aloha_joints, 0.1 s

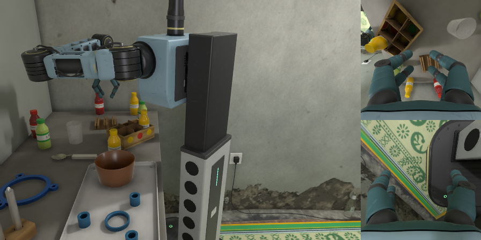R joints -20 12 -30 37 -162 27 106, -9 -258 431, -25 0 -97, 0 100 0, 112, tips 19 -66 131, 19 66 131, -19 66 131, -19 -66 131. L joints 84 33 -80 119 -91 96 122, 371 59 1013, 1 -3 -100, 80 60 -1, 31, tips 19 24 131, 19 -23 131, -19 -23 131, -19 24 131. Torso joints 720. Base. Camera -521 812 1359, 51 -77 -38, -83 -56 3
[1.475, 0.582, -1.395, 2.075, -1.589, 1.684, 2.130, 0.28, 0.019, 0.024, 0.131, 0.019, -0.023, 0.131, -0.019, -0.023, 0.131, -0.019, 0.024, 0.131, -0.341, 0.218, -0.526, 0.652, -2.836, 0.478, 1.846, 1.00, 0.019, -0.066, 0.131, 0.019, 0.066, 0.131, -0.019, 0.066, 0.131, -0.019, -0.066, 0.131, 0.720, 0.000, 0.000, 0.000]

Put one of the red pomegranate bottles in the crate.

[1.474, 0.641, -1.392, 2.012, -1.611, 1.682, 2.215, 0.28, 0.019, 0.024, 0.131, 0.019, -0.024, 0.131, -0.019, -0.024, 0.131, -0.019, 0.024, 0.131, -0.341, 0.218, -0.526, 0.652, -2.836, 0.479, 1.846, 1.00, 0.019, -0.066, 0.131, 0.019, 0.066, 0.131, -0.019, 0.066, 0.131, -0.019, -0.066, 0.131, 0.720, 0.000, 0.000, 0.000]
